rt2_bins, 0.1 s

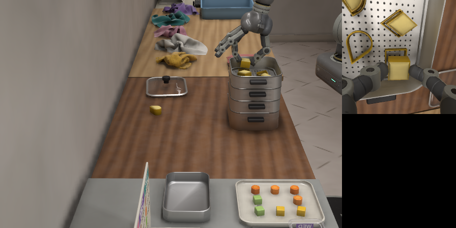R 408 -121 210, 24 -6 -97, 95 -20 25, 30, tips 0 -28 176, 30 105 171, 0 25 178, -30 105 171. Base. Camera 972 1703 788, -14 -91 -39, -99 16 -2

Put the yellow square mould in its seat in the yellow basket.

0 128 128 128 128 128 128 229 128 128 128 128 128 128 128 128 128 128 128 128 128 128 128
